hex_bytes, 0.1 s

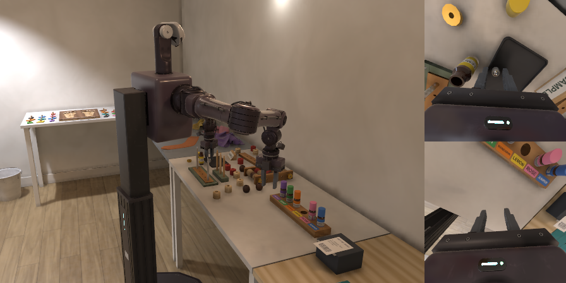R 236 619 1382, 0 100 0, 83 0 -56, 40. L -19 780 2136, 0 100 0, 72 0 69, 32. Base. Camera 809, 0 30 95, 100 0 0

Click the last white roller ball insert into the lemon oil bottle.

800800800800800800A3E800800800800800800FFF800800800
